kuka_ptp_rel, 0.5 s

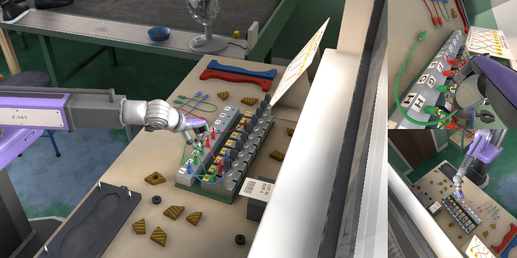R joints -19 88 126 31 -54 -86, 712 299 87, 45 -4 -89, 9 100 0, 0, tips 15 38 121, 15 64 122, 6 34 82, -8 30 74, -17 31 66. Torso joints 590. Base. Camera 1142 -647 962, -34 71 -61, 92 40 -4

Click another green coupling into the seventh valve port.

PTP_REL {A1 0.09, A2 0.31, A3 3.0, A4 -0.16, A5 -1.24, A6 0.50}
SET_thumb({thumb_x 0.2, thumb_y 1.6, thumb_z 0.2})
SET_index({index_x 0.1, index_y -1.4, index_z -0.3})
SET_middle({middle_x 0.9, middle_y -1.6, middle_z -8.4})
SET_ring({ring_x 0.4, ring_y -2.4, ring_z -7.9})
SET_little({little_x 1.2, little_y -1.3, little_z -7.7})
